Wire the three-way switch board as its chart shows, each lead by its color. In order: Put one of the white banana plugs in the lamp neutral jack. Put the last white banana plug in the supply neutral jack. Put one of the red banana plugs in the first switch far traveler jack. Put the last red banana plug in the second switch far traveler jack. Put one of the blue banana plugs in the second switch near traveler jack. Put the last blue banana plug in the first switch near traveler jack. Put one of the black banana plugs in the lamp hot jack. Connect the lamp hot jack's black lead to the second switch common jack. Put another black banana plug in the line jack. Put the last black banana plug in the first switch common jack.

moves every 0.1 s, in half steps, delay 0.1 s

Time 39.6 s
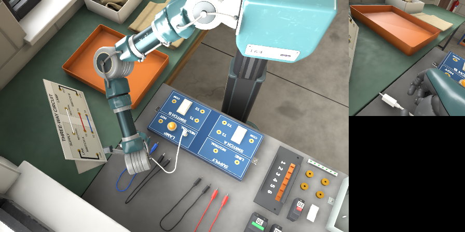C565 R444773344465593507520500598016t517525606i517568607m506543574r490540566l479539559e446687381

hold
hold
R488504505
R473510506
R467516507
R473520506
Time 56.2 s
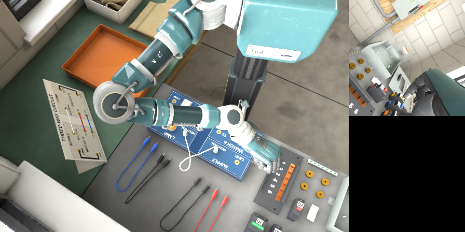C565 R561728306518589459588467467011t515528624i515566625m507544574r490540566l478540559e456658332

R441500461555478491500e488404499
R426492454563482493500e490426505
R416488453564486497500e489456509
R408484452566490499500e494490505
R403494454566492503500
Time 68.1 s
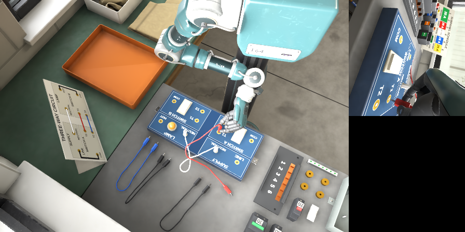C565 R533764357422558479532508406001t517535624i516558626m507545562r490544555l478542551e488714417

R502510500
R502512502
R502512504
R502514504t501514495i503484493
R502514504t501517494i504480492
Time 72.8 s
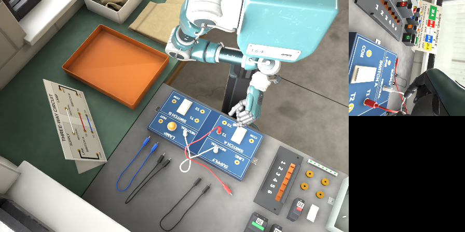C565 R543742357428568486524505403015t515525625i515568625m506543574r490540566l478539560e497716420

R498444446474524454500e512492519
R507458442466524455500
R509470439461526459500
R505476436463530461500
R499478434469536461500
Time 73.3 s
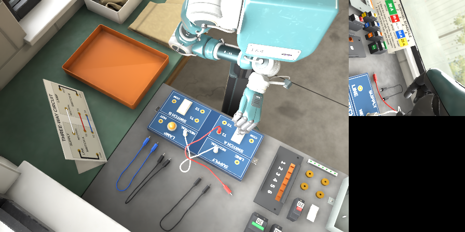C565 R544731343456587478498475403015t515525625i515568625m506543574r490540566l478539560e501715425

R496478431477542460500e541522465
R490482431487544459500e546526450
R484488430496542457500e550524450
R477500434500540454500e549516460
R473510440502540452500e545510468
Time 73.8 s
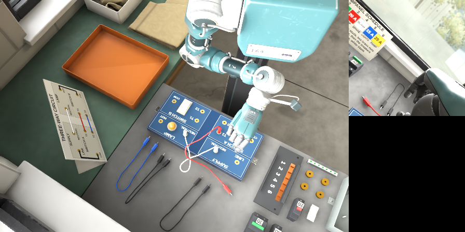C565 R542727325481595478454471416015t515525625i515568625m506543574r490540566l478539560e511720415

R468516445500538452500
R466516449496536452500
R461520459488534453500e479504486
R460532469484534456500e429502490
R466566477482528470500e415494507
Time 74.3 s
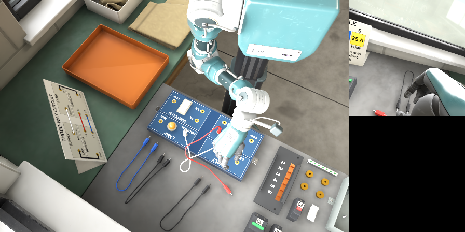C565 R535732312515596474422495438015t515525625i515568625m506543574r490540566l478539560e517722409

R477600484485520483500e444488525
R491614489493512493500e472490526
R501608492e489494513
R505594492e496496504
R502582494e498500500
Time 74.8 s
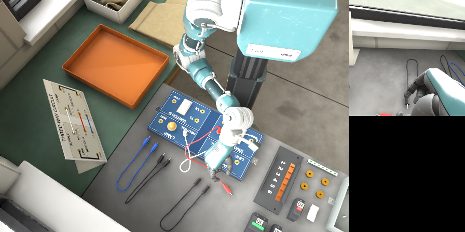C565 R530756308521591465414500449015t515525625i515568625m506543574r490540566l478539560e505720412

R502564496
R502548496
R504526498
hold
hold
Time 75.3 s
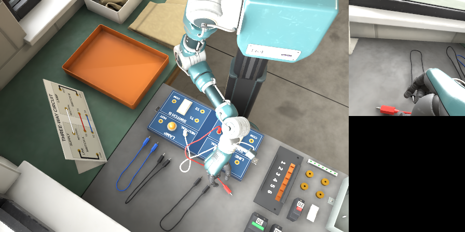C565 R530769308521591464414500449015t515525625i515568625m506543574r490540566l478539560e505720412

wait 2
R502500500
R508502495
R519506486500498502500e502506478
R528512478502498502500e493508461
R528520478504498502500e493508459
R519526484e500506472
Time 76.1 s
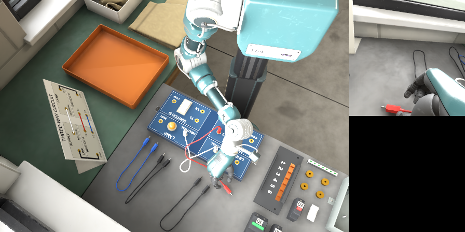C565 R533770305521591465415499448015t515525625i515568625m506543574r490540566l478539560e505721408

R511528493
R506524500
R504522502e489500493
R502516500e485500491
hold
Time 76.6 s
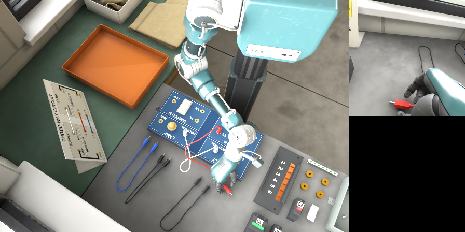C565 R536777303521592466415500448015t515525625i515568625m506543574r490540566l478539560e505722403

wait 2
Rt500503500i500498500
Rt500505500i500496500
Rt500505500
Rt499506500i500496500
Rt499505499i500496500
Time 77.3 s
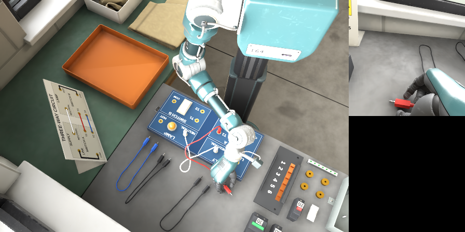C565 R536777303521592466415500448012t516528625i515565625m506543574r490540566l478539560e504722402

Rt499505499i500496500
Rt499505499i500496500
R502502500t499504500i501496500
Ri500495500
Rt499499500i500498500
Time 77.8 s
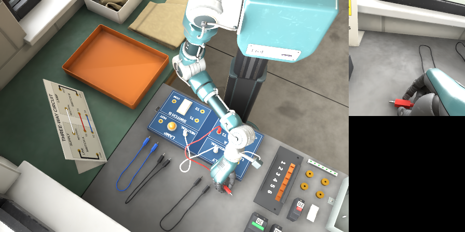C565 R536778303521592466415500448003t516533624i516561626m506543574r490540566l478539560e504722402

Rt500510497i501489496m500500499r500500499l500500499
Rt502521492i504479491m500500497r500500497l501500497
Rt503530487i506472486
Rt503529486i505475487m500500497r500500497l501501497
Rt503530487i505474487m500500497r500500497l501501497
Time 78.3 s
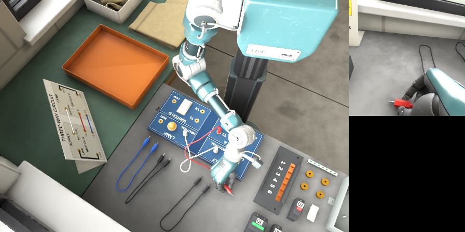C565 R536778303521592466415500448000t516535624i516557625m506543572r490540563l479539557e504722402

Rm500500497
Rt503528487i505473487m500500497r500500497l500500498
Rm500500497l500500498
R502488500t503529487m500500497r500501497l500500498
R502466502
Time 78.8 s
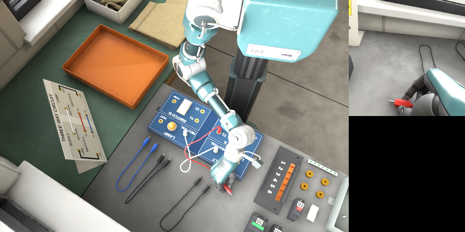C565 R536778303521592466415500448000t516536624i517557625m506544568r490540560l479540554e504722402

R502440502t503525489i504475488m500500497r500501498l500501498
R500420504t502518493i502483493m500500497r500501498e492498505
R500404506t501513496i501488496e492498501
R499390508t501514495i502487495m500501498r499501499l500501499e496500498
R499382510t502518493i503483493r499501499e505502492
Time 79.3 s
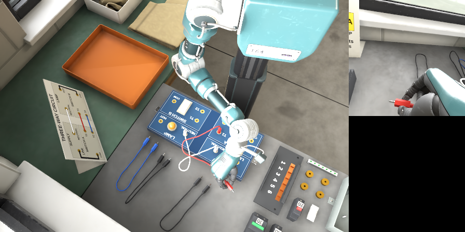C565 R535762304521592466415500448000t516535624i516558625m506544563r490542556l479541551e503722403

R499380510t503521492i504480492e509504485
R503386512504492504500t503524490i504478490r500501500e508506473
R509394513509478513500t503526489i503475488e504506454
R515416513510468525500t505529487i501472485e495504445
R523446512505462539500
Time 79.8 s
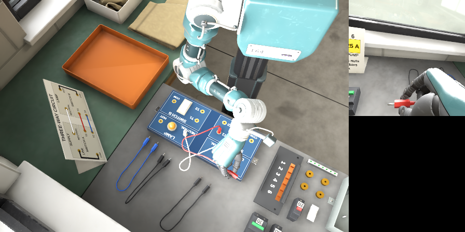C565 R536733306519593470418498442000t514536624i519557625m506545562r490543556l478542551e505723398

R531472519496462548500t507529487i504473486
R534484527488462551500t507526489i505477489e487498511
R537486537480464549500t506523491i504481492e483496533
R538486549474464546500t504520492i503484493e465490537
R533486559470464544500t503523490i502480491e441482535
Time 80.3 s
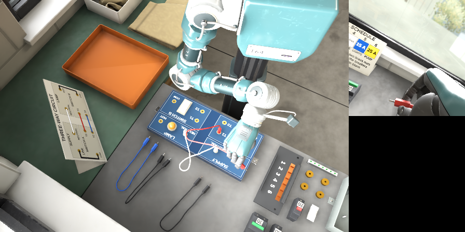C565 R541724311492594468447468421001t517535624i517557625m506545562r490543556l478542551e501723395

R526492568469462540500t504525489i498476488e427474538
R519496582471460538500t505527487i501473486e410464543
R508502597471456536500t506528487i501472485e394448545
R489506605475454532500i504473486e376430544
R467514608481454531500i505474487e364408537
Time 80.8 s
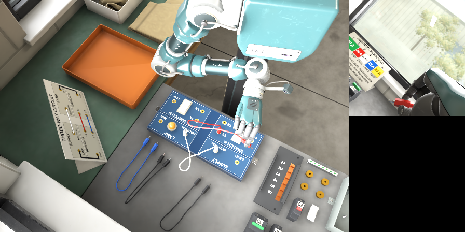C565 R546721329478576439493436423000t517536624i516557625m506545562r490543556l478542551e482715405

R444520600490456529500
R427528586498458528500
R416536569506462529500
R409542557513466531500t500529487
R410546549519470536500t499522491i504480492
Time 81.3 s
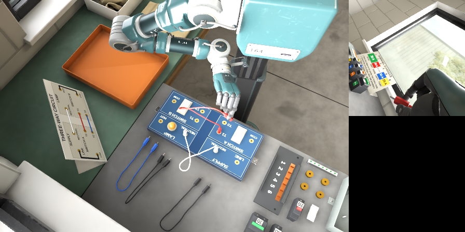C565 R532726353486567427537435434000t520536624i516557625m507545562r490543556l478542551e449687411

R414548549524474544500t497513495i502488496m500501500r500501499l500501500
R432544551526478550500t498512496i502489496
R454536552525482556500t498512496i501487495
R480534543519484558500t499514495i502486494
R504538522507482559500t499513496i502488496
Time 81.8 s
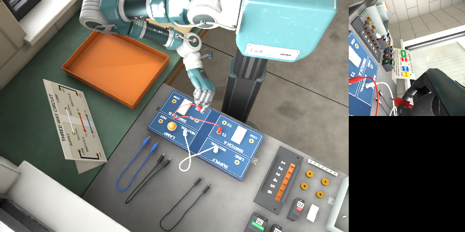C565 R511737367474573437571470436001t518535624i516558625m507546562r490544555l478542551e437663410

R518550505496476552500
R516564497485470539500e521556494
R508572501484472525500
R501572508491484511500i502487495
R499562512t501514495i503485495
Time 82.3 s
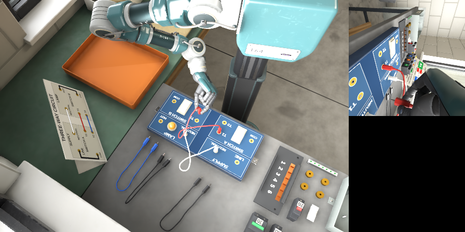C565 R512750370462557427589499454001t517536624i516558625m507546562r490544555l478542551e442674410

R501550508r500499500
R502532502t500513495i502487495
R502514500
hold
hold
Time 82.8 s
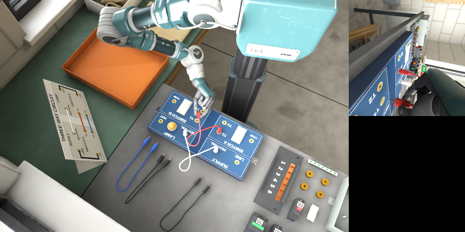C565 R512761372463556426590500456001t516535624i516558625m507546562r490543556l478542551e445680410

hold
hold
hold
R498502498498500498500
R494504496494500496500
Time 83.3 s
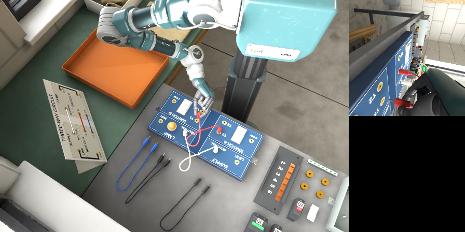C565 R512761372463556426590500456001t516535624i516558625m507546562r490543556l478542551e445680410

R490506495493500493500
R492506495495500494500
R496508498
R500510498
R502508498
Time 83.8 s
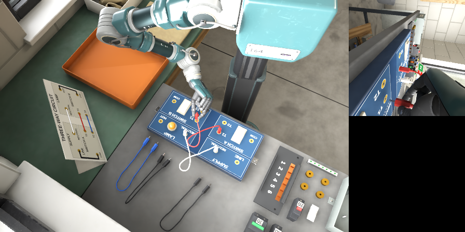C565 R510762371466554424589494456001t516535624i516558625m507546562r490543556l478542551e445680410

hold
hold
hold
R502504500
R502510500
R502512500
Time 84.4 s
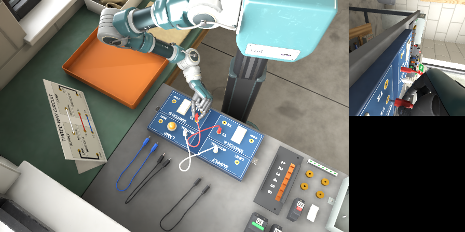C565 R510764371466554423589494456001t516535624i516558625m507546562r490543556l478542551e445681410

R502510500
R500510500
R498512502
R498514502500500500500t503516494i503484494l501499500
R498514502t503519493i503481493
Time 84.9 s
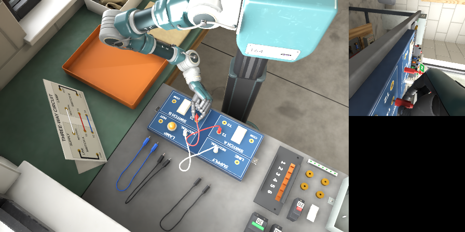C565 R510766371466554423589494456001t515536624i516558625m507546562r490543556l478542551e446682410

R498516504t503521492i504478491
R498516504t505523490i505475488
R496516504t506525489i506471486
R496516504t506526488i506470485
hold
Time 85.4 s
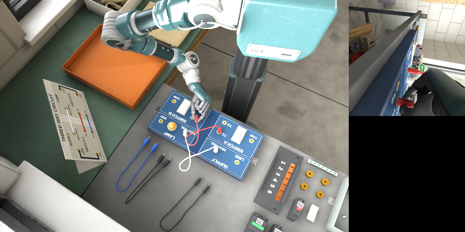C565 R510769371466554423589493456000t514538623i516559626m507546562r490543556l478542551e447684410

Rt508525489
R496512504t506525488
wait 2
R500504500
R502498498
R502494498
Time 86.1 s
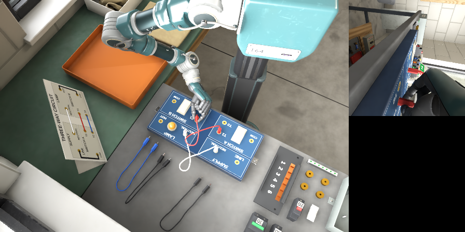C565 R509769371466554423589493456000t512539622i515560626m507546562r490543556l478542551e447684410

Rt504519492i504476490
R502496500t500507498i501492498
Rt499500500i499501500
Rt497499500
Rt498499499i498501499
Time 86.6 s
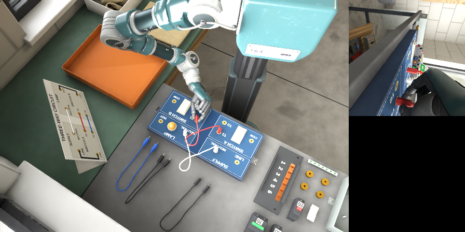C565 R510768371466554423589494456001t514538623i517561626m507546562r490543556l478542551e447684410

Rt499498499i499502499
Rt500495500i499504499m500500502r500499502l500499501
Rt501494501m500498504l500499503
R502500500t502493501m500498507r500498506l500498506
R503498506t502493501i500503500m500499508r500499504
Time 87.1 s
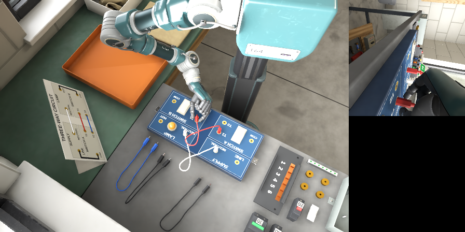C565 R510768371466554423589494456008t513533623i515566625m507545564r490542557l478541552e447684410

R507496513m500500506r500498504l500499503
R512490523m500500505r500498503l501500502
R517480532m500500502r500499503
R517466536m500500502l501500502
R515456531502500500500l500500502
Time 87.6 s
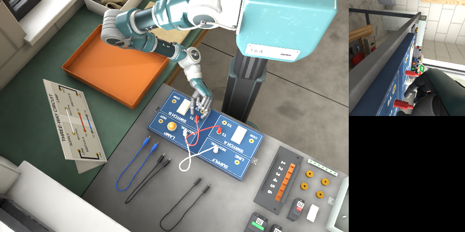C565 R511766376466554423589494456015t515526624i515569625m507543573r490539563l479539557e447683412

R510454521r500501501
R507460513502500498500r500501501
R504474504r500501501
Rr500500501
hold
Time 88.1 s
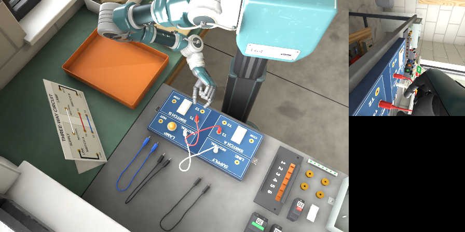C565 R514756381466556424589494456015t515526624i515569625m507543574r490540565l478539559e445678414

hold
hold
Re501492514
Re503486530
Re505482539
Re507482537
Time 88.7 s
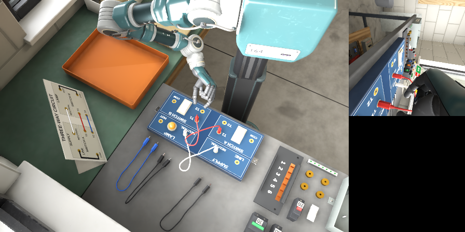C565 R514756381466556424589494456015t515526624i515569625m507543574r490540566l478539559e445677417

Re507482535
Re509484535
Re509484535
Re511484535
R500500498e513482537
